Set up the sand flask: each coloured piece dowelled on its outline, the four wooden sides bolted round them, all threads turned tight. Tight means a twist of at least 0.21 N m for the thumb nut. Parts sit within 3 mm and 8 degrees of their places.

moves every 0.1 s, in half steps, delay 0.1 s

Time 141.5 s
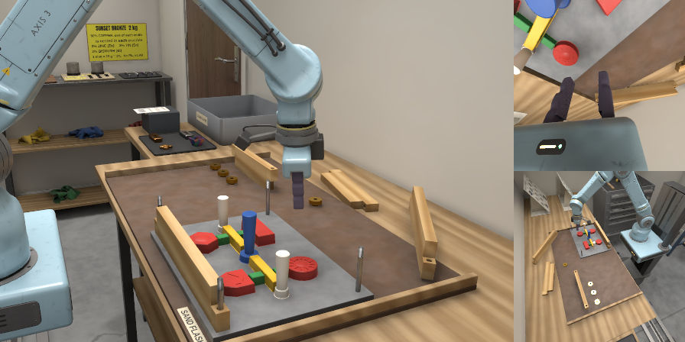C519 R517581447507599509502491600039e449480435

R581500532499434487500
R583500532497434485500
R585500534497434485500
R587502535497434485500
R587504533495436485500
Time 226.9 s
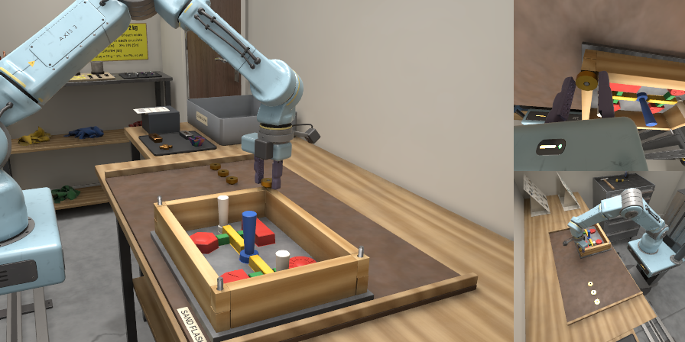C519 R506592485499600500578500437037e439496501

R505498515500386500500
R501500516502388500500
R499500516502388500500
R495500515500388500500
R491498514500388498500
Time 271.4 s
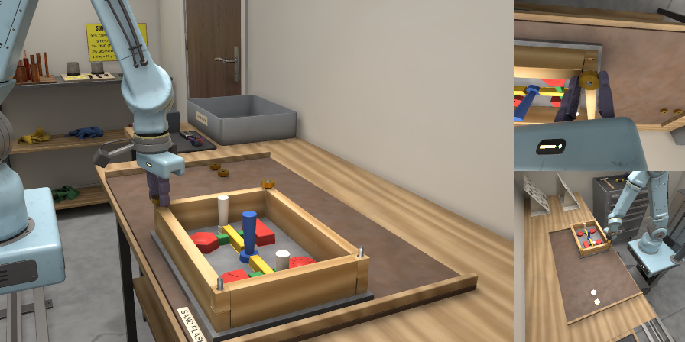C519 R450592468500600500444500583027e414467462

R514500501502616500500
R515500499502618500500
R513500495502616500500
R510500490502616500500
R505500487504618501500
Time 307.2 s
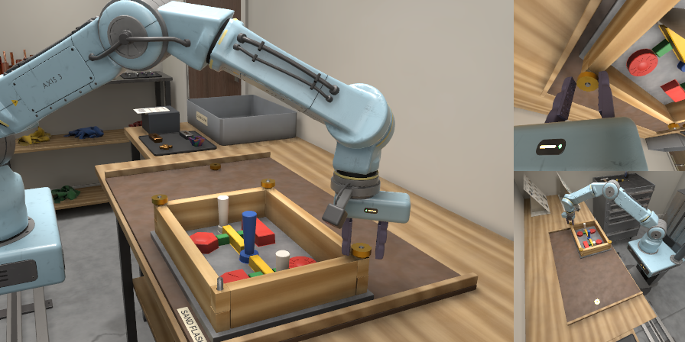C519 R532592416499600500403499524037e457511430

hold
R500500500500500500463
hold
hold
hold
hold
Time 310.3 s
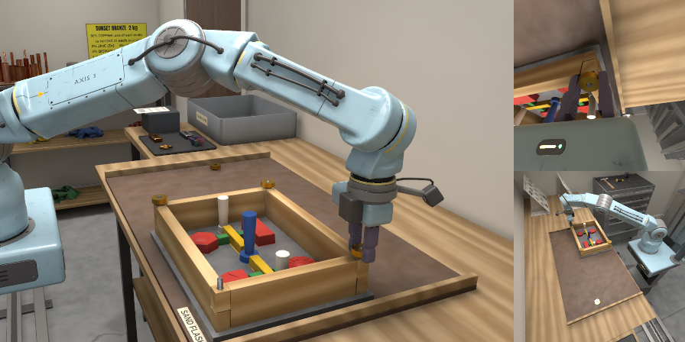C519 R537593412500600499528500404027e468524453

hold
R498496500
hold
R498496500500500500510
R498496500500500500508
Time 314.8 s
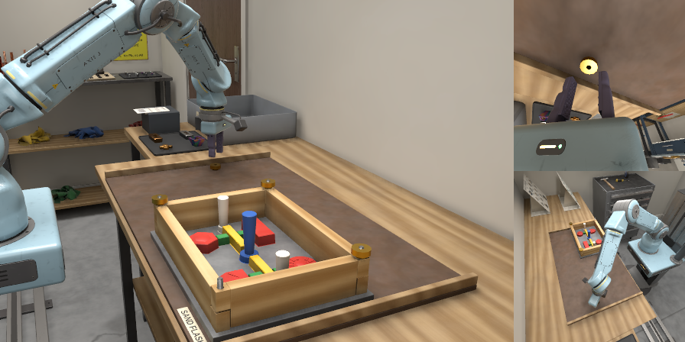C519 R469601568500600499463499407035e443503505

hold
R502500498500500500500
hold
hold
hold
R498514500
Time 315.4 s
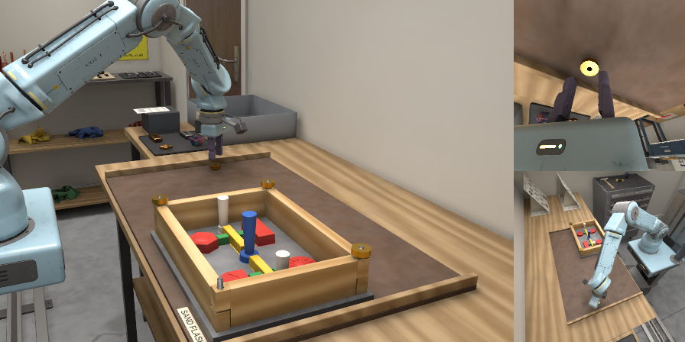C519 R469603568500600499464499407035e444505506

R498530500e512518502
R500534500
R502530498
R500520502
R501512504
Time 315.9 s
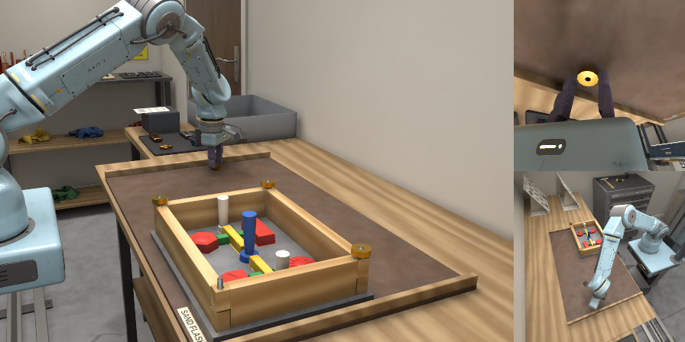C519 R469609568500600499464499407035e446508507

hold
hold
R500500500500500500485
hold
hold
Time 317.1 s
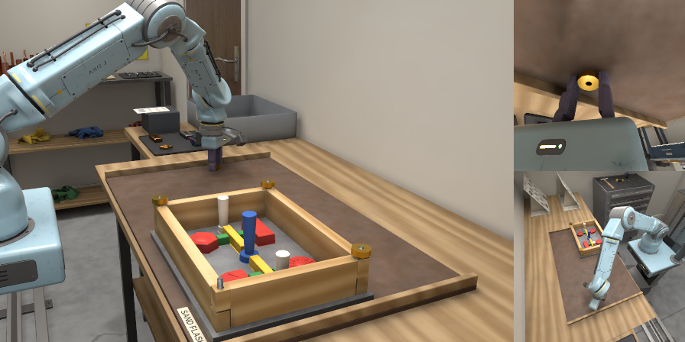C519 R469610569500600499464499407029e446510508

R502440460500508500500
R503430446500512500500
R505418427500516500500
R506416415500520500500
R508428406500522502500
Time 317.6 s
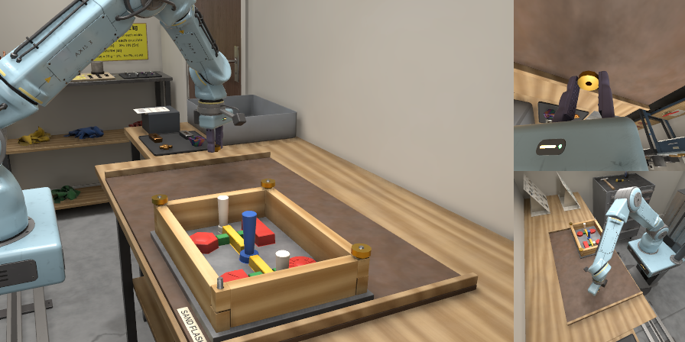C519 R470591554500600500454500411029e442495496

R508444395500522502500
R508466385500524500500
R509484379498526500500
R510494377498528500500
R511500380500528500500
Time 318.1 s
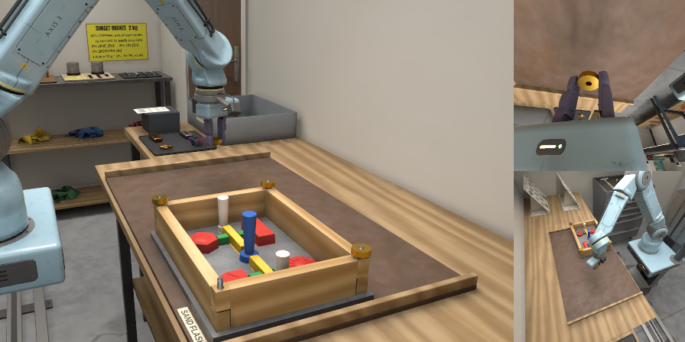C519 R472581523500600500435500424029e433479475

R510500375500528500500
R509500379500528500500
R510500377500530500500
R510500375500530500500
R512500378500528500500
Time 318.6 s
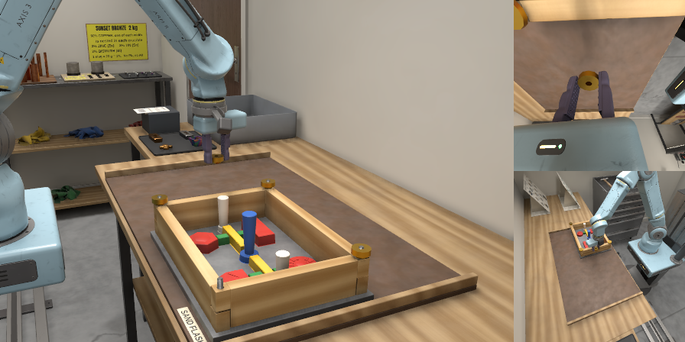C519 R474581489500600500416500445029e425473459

R509500379500528500500
R510500377498530500500
R509500379500528500500
R511500380500528500500
R510500375500528500500
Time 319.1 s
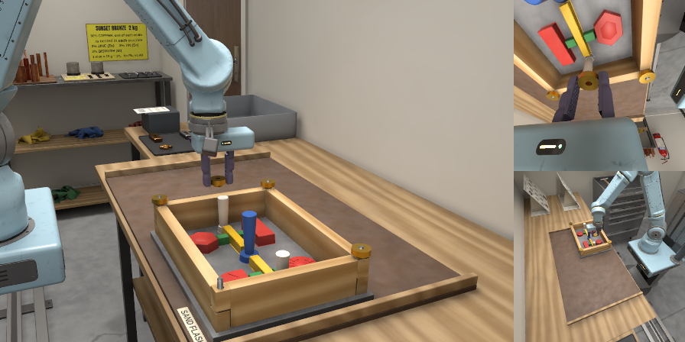C519 R477581456500600500405500470029e420471445

R509498379500526500500
R510498377500526500500
R512500378498524500500
R509500379498522502500
R509500379500522500500
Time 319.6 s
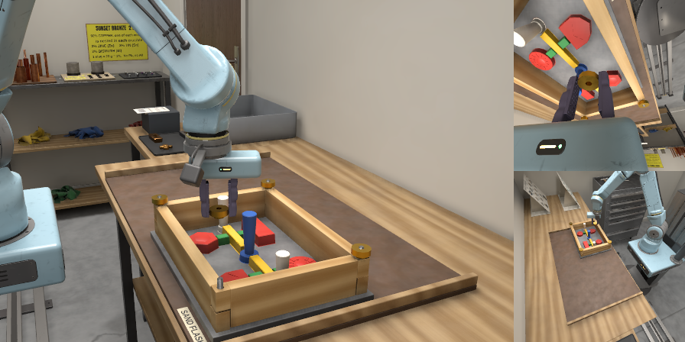C519 R479581422500600500400500494029e419474432

R510502384500520500500
R510506396500516500500
R507512418500512500500
R503520449
R503524478498502500500e507516479
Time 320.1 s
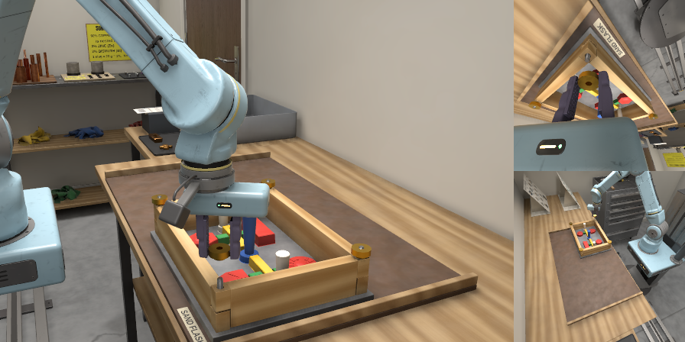C519 R481583394499600500401499510029e421480419

R501518494
hold
hold
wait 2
R500502500
R500508500
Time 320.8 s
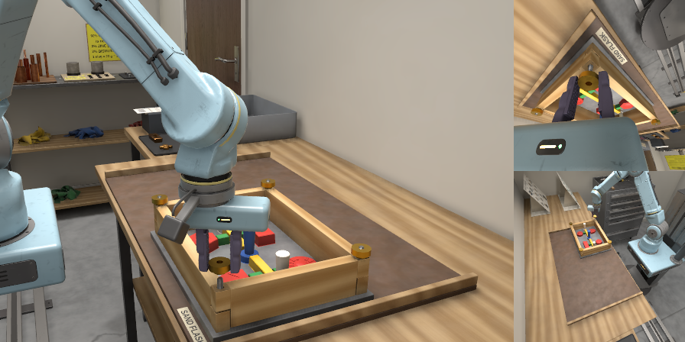C519 R481586393500600500401500510029e422482416

R500512500
R502510500
R500508500
R500508500
R500510500
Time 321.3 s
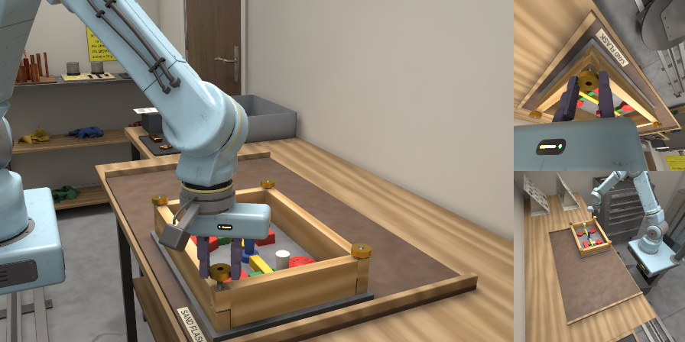C519 R481588393500600500401500510029e423483415

R500510500
R500510500
R500508500
R500508500
R500506500
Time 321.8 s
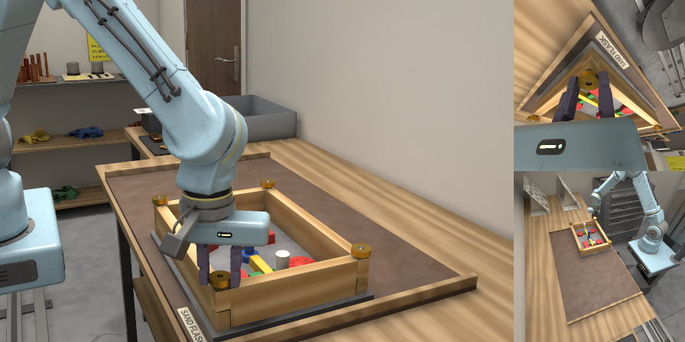C519 R481591393500600500401500510029e424485414

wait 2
R503506505502536500504
R504506509502576500500
R508506512500600500500
R510506512500612500500
R512506509500614500500
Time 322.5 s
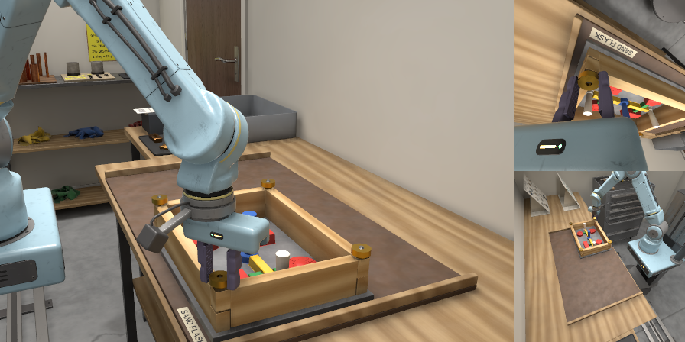C519 R481591394500600500416500555029e427484419

R515506507500616500500
R516506503502618500500
R516506501502618500500
R515506497502618500500
R513504495502620500500
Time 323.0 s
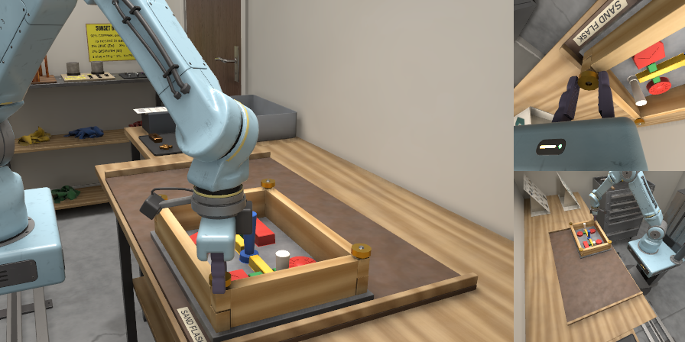C519 R485591396500600500510500599029e434485430

R512504492502616502500
R510504490500618502500
R507504487500618500500
R505504487500616500500
R501504486502616500500
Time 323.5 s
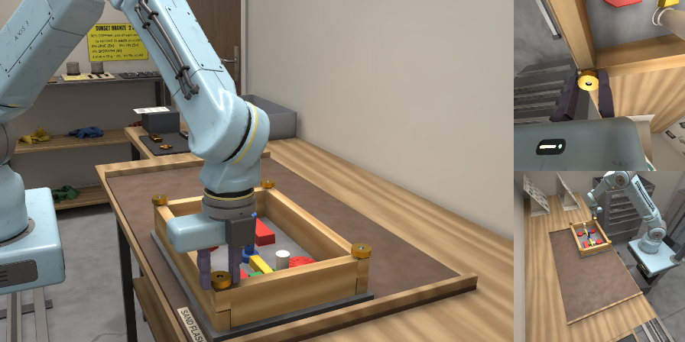C519 R488591394500600500594500534029e442489439

R497504485502616500500
R495504487500620500500
R492504488500618500500
R490504492500618500500
R487504493500620502500
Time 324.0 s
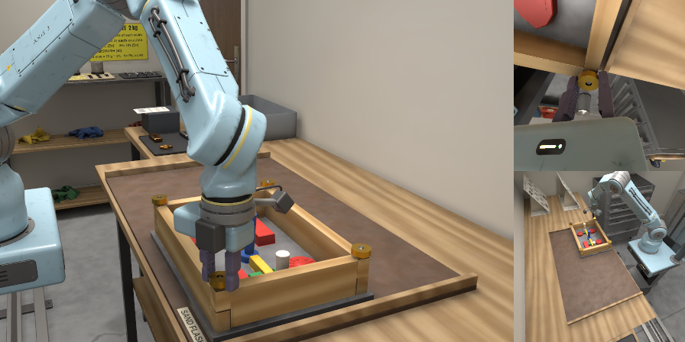C519 R487591390500600500573500431029e450495447

R486506497502618502500
R485506501502618500500
R487506503500618500500
R489504506500608502500
R493504505500570500500
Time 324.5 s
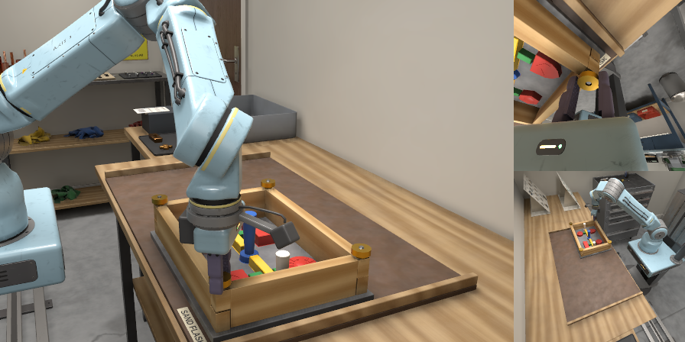C519 R484591389500600500471500404029e457503457

R499504504500524500500
hold
hold
R505504497500466500510
R508502493500430500507
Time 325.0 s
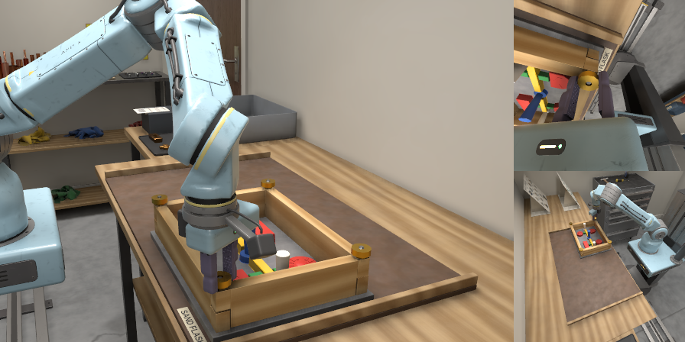C519 R482591389500600500443500418029e459506460

R511500494500406500500
R513498497500394500500
R516500501500390500500
R515500505500390498500
R514498509500390498500
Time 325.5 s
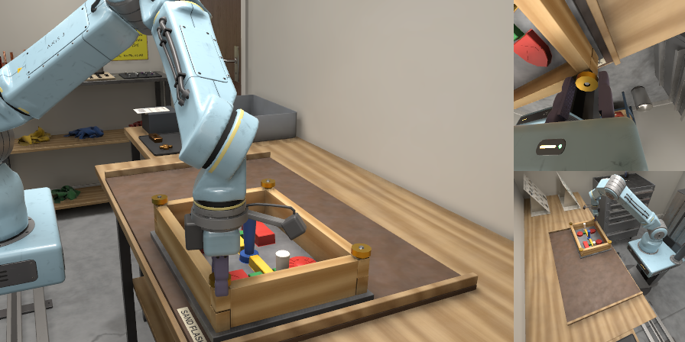C519 R486591388499600500527500404036e453499451

R512498509498390500500
R510500512498390500500
R507500516500388500500
R503500515500390500500
R499500516500390500500
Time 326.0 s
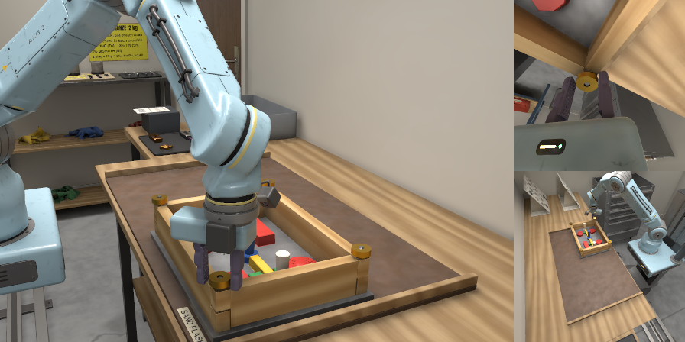C519 R489591391500600500597500476036e446492443

R495500515500390500500
R493500515500388500500
R491500512500390500500
R487500512500390500500
R486500507500390500500
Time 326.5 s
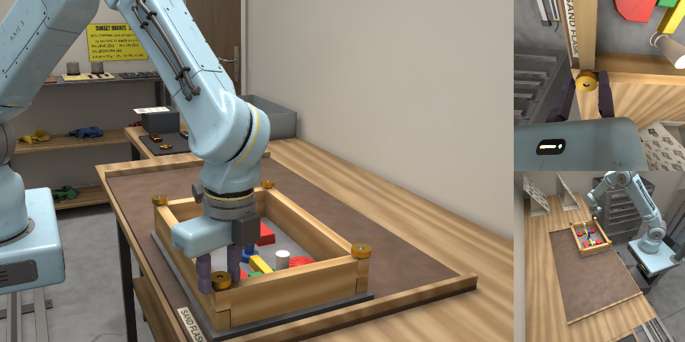C519 R487591396499600500567500574036e439487435

R485500505500388500500
R484500501500388498500
R484500497500390498500
R485500493500390500500
R486500491498388500500
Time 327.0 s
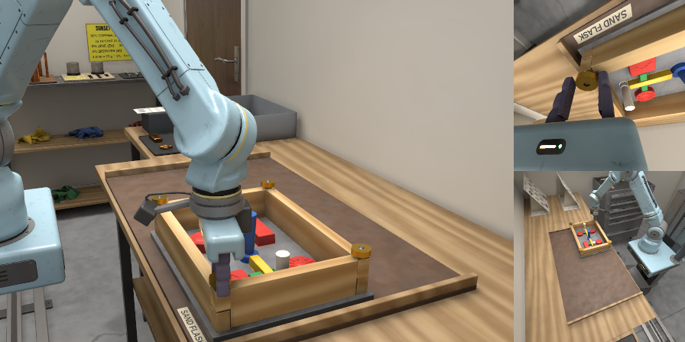C519 R483591396500600500469500595036e431484426

R488500489500388500500
R490500488500392500500
R497500487500412500500
R500500490500440500489
R504502499500496500500
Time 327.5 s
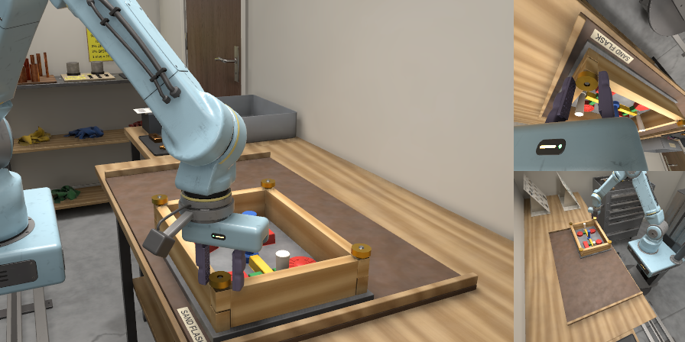C519 R481591393500600500403500526036e425484416

R505502505500552500500
R506500511500586500500
R508500512500604500500
R510500510500608500496
R512500509500610500500
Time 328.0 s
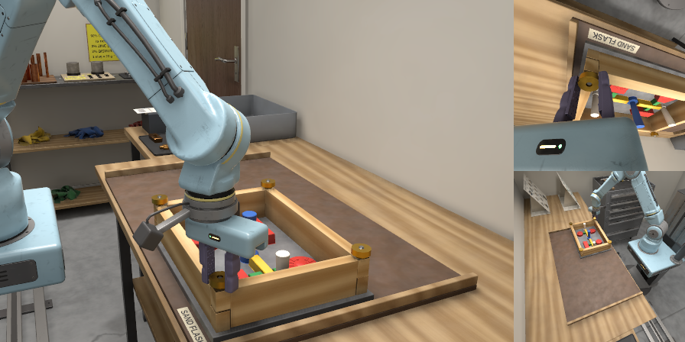C519 R482591395499600500425500566028e428484420

R513500507500610500500
R514500503500608500500
R514500501500608500500
R513500499500608500500
R513500497500608500500
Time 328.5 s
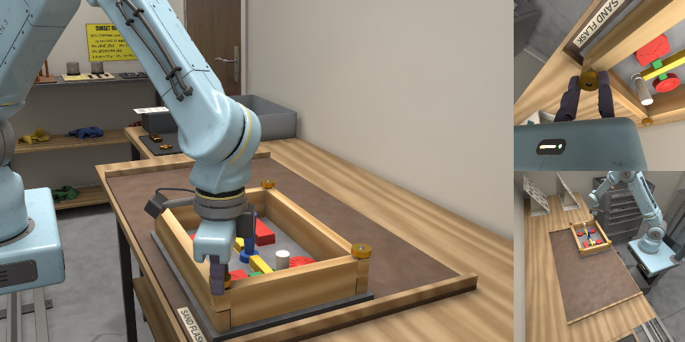C519 R485592396499600500519500598027e435485430

R511500494500606500500
R508500491500608500500
R506500489500608500500
R504500489500608500500
R502500488500608500500
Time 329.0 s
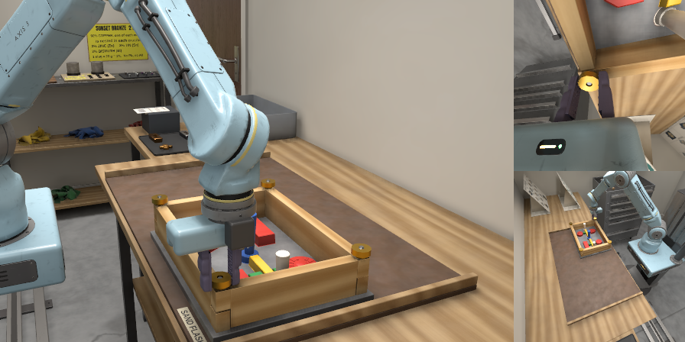C519 R488592394499600500594501535027e442489439

R499500487500608500500
R496500489500608500500
R494500491502606500500
R492500490502608500500
R489500494500606500500
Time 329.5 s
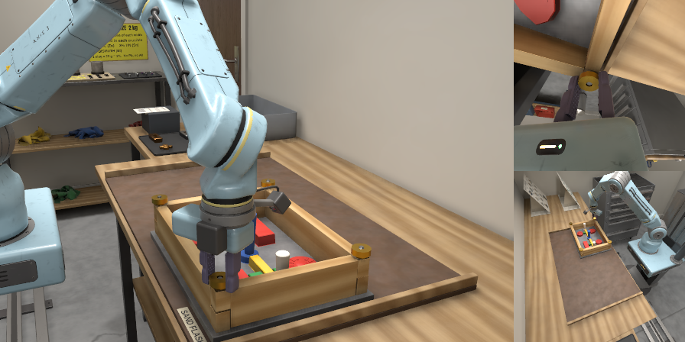C519 R487591390500600500577500437027e449494447

R489500496500606500500
R488500498502606500500
R488500499502608502500
R487500503500610502500
R489500504500600500500
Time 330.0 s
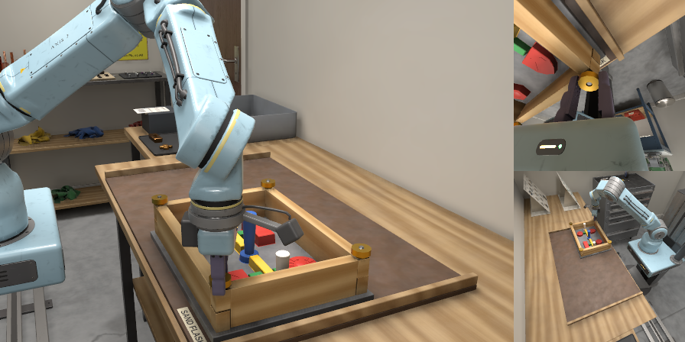C519 R484591389499600500486500401027e456502456

R493500503500560500500
R498500502
R500500500500502500500
hold
R500500500500494500510
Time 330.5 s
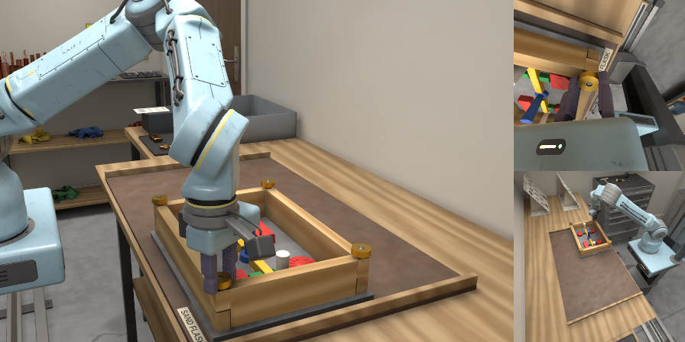C519 R483591390500600500442500419027e459507461

R503498495500466500509
R504498491500434500500
R510498492500410500500
R515500497500394500500
R516500501500390500500
